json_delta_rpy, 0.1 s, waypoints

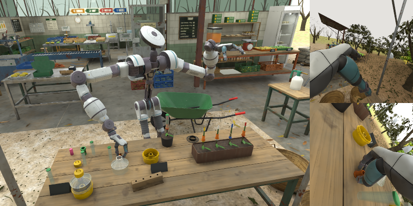R 427 -558 34, 21 -24 -95, 82 56 4, 26, tips 22 35 153, 33 80 155, 9 81 154. L 591 450 714, 81 -20 -55, -49 -75 -44, 119, tips 21 14 152, 30 -130 154, 6 -130 154. Base. Camera 1609 -964 1041, -77 48 -42, 54 84 -2

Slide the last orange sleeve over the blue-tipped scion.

{"right": {"position": {"x": 0.0, "y": 0.0, "z": -2.0}, "rotation": {"roll": 0.5, "pitch": 0.2, "yaw": 0.5}, "grip": 0.12, "thumb": {"thumb_x": 0.1, "thumb_y": 4.0, "thumb_z": 0.0}, "index": {"index_x": 0.2, "index_y": -9.0, "index_z": 0.1}, "middle": {"middle_x": 0.0, "middle_y": -7.4, "middle_z": 0.0}}, "left": {"position": {"x": -0.1, "y": -0.1, "z": -0.8}, "rotation": {"roll": 0.1, "pitch": 0.1, "yaw": 0.1}, "thumb": {"thumb_x": -0.1, "thumb_y": 0.0, "thumb_z": 0.0}, "index": {"index_x": 0.0, "index_y": 0.1, "index_z": 0.0}, "middle": {"middle_x": 0.0, "middle_y": 0.1, "middle_z": 0.0}}, "base": {"forward": -0.5, "left": 0.1, "turn_left": 0.1}}
